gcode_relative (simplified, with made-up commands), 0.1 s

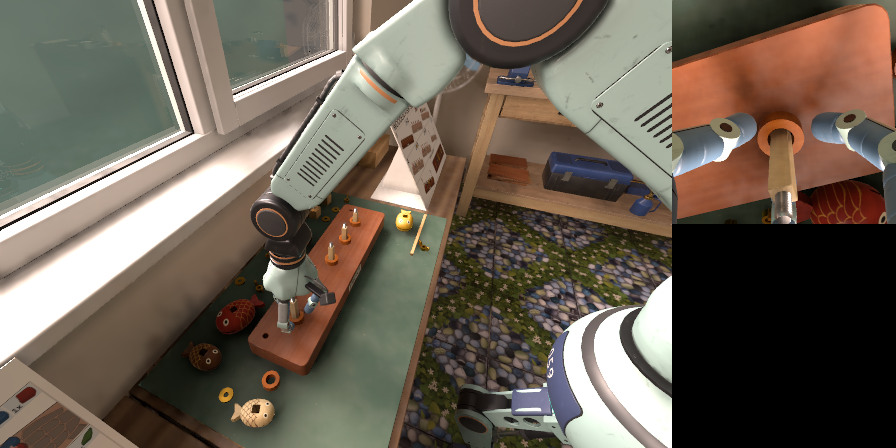R 517 64 76, 2 2 -100, 73 68 3, 42, tips 0 -29 146, 25 14 147, -25 14 147. Base. Camera 291 363 592, 32 -71 -63, -92 -40 -1

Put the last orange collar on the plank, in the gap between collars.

G91 G1 X-1.6 Y0.3 Z22.3 A0.0 B0.0 C2.7 S41.8
